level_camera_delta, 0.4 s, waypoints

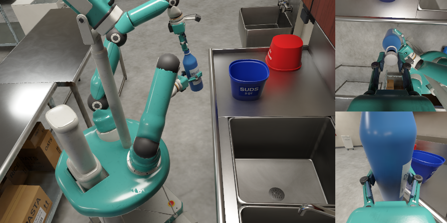R 61 852 1204, 71 -2 71, 70 -13 -70, 68. L 18 684 1196, 20 98 2, -8 3 -100, 32. Camera 1902, -7 68 73, 100 10 0

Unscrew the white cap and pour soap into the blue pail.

R509495495498502499491 L463457488500500500468
